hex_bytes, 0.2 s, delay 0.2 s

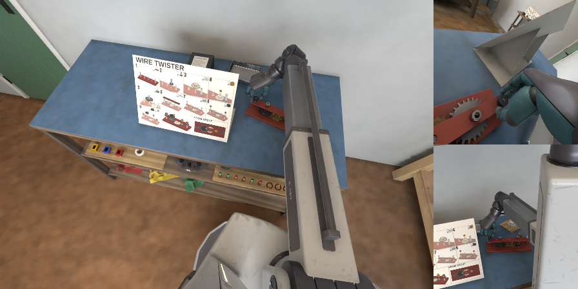R 180 743 616, 1 100 0, -99 1 -10, 28, tips 15 26 122, 24 69 124, 6 69 123, -8 29 69, -17 31 59. Base. Head 34 63. Camera 1663, 0 89 45, 100 0 0

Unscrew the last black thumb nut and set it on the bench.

7FD7FD808813801D95AF48008008007FA7E87FA80D7FB8007F880C8177FE80782E800800800800800
